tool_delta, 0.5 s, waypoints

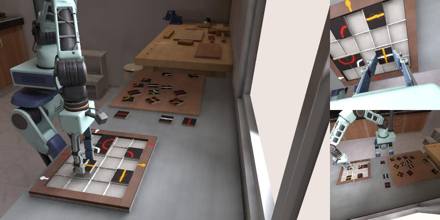R -235 514 665, 0 100 0, -18 0 -98, 54. Base. Camera 573, 1 45 89, 100 -2 0

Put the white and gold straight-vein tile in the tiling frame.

R501502518500500501493 B500500500
